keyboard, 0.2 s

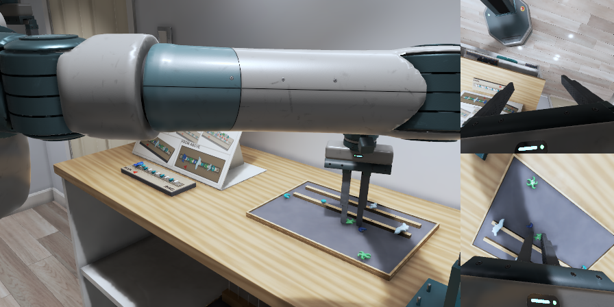R 259 433 772, 0 100 0, -95 0 32, 20. L -555 153 1053, 0 100 0, -94 0 34, 128. Base. Camera 456, 0 34 94, 100 1 0

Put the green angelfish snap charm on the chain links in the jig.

R> x20
